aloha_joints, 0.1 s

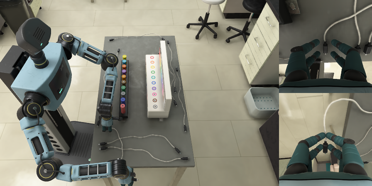R joints 47 53 -46 78 -113 82 99, 550 -378 89, 14 7 -99, -11 99 5, 0, tips 19 -7 129, 19 8 129, -19 12 131, -19 -13 131. L joints 66 5 -95 88 -112 83 3, 356 -70 33, -5 0 -100, 11 -99 0, 28, tips 19 22 131, 19 -22 131, -19 -22 131, -19 22 131. Torso joints 732. Base. Camera 657 -670 1306, -9 57 -82, 99 16 0
[1.144, 0.081, -1.662, 1.542, -1.949, 1.440, 0.044, 0.25, 0.019, 0.022, 0.131, 0.019, -0.022, 0.131, -0.019, -0.022, 0.131, -0.019, 0.022, 0.131, 0.825, 0.931, -0.810, 1.360, -1.978, 1.440, 1.719, 0.00, 0.019, -0.007, 0.129, 0.019, 0.008, 0.129, -0.019, 0.012, 0.131, -0.019, -0.013, 0.131, 0.732, 0.000, 0.000, 0.000]

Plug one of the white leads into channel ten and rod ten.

[1.126, 0.074, -1.678, 1.490, -1.965, 1.405, 0.011, 0.25, 0.019, 0.022, 0.131, 0.019, -0.022, 0.131, -0.019, -0.022, 0.131, -0.019, 0.022, 0.131, 0.825, 0.931, -0.810, 1.360, -1.977, 1.440, 1.720, 0.00, 0.019, 0.002, 0.125, 0.019, -0.005, 0.123, -0.019, -0.007, 0.122, -0.019, 0.007, 0.122, 0.732, 0.000, 0.000, 0.000]
